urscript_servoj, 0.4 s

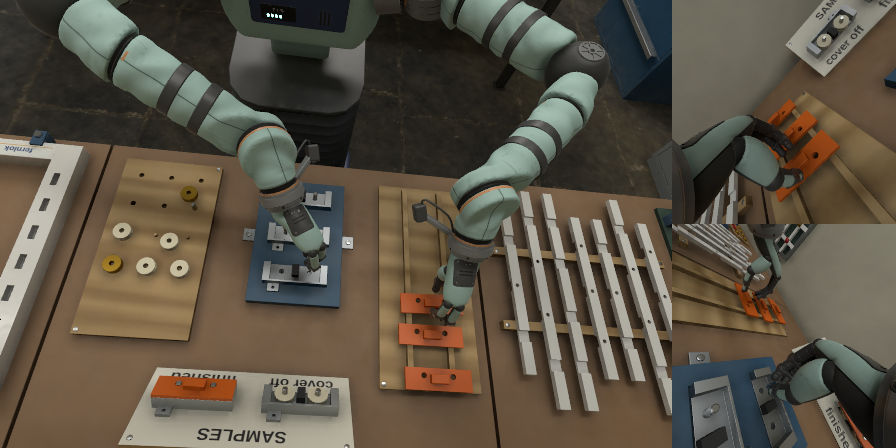R joints 118 36 -103 93 74 -44 82, 582 62 65, 11 7 -99, 82 56 13, 3, tips 13 31 105, 20 47 106, 6 46 105. L joints 84 72 -71 95 83 -68 72, 634 282 49, 0 -1 -100, -100 -3 0, 26, tips 12 -20 104, 20 -58 105, 5 -59 106. Torso joints 176. Camera 816 52 677, -44 8 -90, -5 99 11
servoj([2.0513, 0.6285, -1.8036, 1.6205, 1.2950, -0.7694, 1.4242]) # right
rq_move(247) # right
set_thumb([0.013, 0.031, 0.105]) # right
set_index([0.020, 0.047, 0.106]) # right
set_middle([0.006, 0.046, 0.105]) # right
servoj([1.4682, 1.2542, -1.2473, 1.6516, 1.4446, -1.1860, 1.2518]) # left
rq_move(173) # left
set_thumb([0.012, -0.020, 0.104]) # left
set_index([0.020, -0.058, 0.105]) # left
set_middle([0.005, -0.059, 0.106]) # left
set_torso([0.176])

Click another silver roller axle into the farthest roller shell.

servoj([1.7443, 0.6991, -1.6422, 1.7821, 0.5155, -0.8924, 1.8746]) # right
rq_move(252) # right
set_thumb([0.013, 0.032, 0.105]) # right
set_index([0.019, 0.046, 0.105]) # right
servoj([1.4673, 1.2565, -1.2468, 1.6528, 1.4448, -1.1844, 1.2507]) # left
rq_move(172) # left
set_thumb([0.012, -0.020, 0.105]) # left
set_index([0.020, -0.059, 0.105]) # left
